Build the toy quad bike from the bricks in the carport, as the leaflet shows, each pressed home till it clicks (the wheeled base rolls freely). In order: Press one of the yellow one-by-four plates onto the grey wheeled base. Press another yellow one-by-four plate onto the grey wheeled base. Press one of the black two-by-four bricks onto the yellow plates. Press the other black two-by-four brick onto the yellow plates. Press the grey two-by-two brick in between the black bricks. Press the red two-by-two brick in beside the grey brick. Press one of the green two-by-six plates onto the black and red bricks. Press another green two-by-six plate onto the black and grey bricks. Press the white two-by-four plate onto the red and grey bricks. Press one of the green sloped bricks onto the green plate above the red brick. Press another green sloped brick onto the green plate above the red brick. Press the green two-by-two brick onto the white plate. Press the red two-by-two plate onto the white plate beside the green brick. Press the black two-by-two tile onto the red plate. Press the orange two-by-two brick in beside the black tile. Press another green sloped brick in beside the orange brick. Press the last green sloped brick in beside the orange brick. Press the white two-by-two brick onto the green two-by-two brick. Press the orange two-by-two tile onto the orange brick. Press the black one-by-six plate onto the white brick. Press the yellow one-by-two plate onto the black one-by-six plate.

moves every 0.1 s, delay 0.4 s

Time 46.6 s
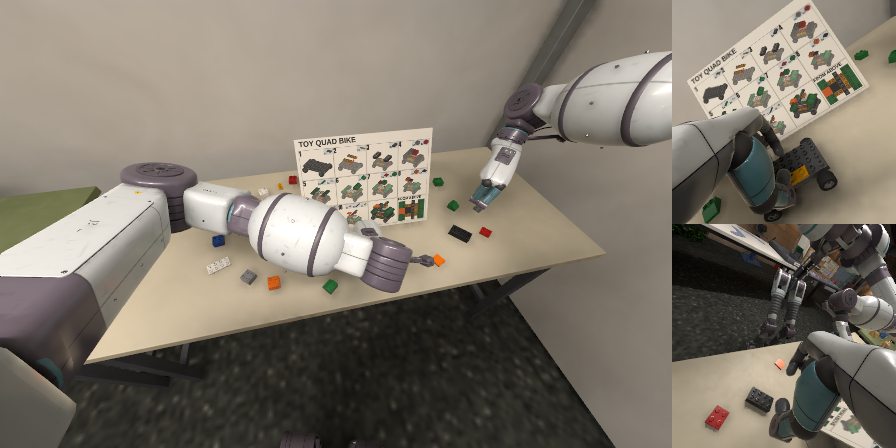C552 R609616364500600500437500422026t524526633i525590635m509555593e640519289 L525643338498599517517517403013t523466633i526420635m508445593e420578330 E506551

R499448501 Lt500501499
R499449500
R500448501
R500449501
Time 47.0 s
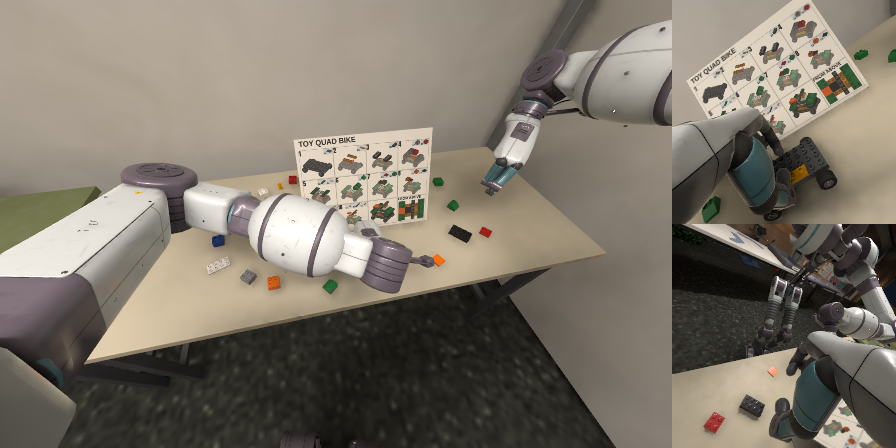C552 R609598364500600500437500422026t524526633i525590635m509555593e642514285 L525643338497599517517517403013t524466632i526420635m508445593e420578330 E506551

R500451500
R500454500
R500461501
R500473501
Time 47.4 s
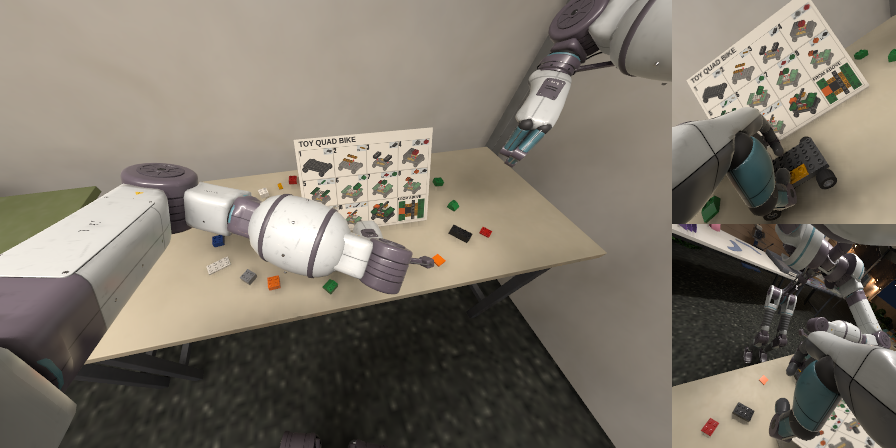C552 R609577364500600500437500422026t524526633i525590635m509555593e642506282 L525643338497599517517517403012t524466630i526420635m508445593e421578330 E506551

R500487501
hold
hold
hold
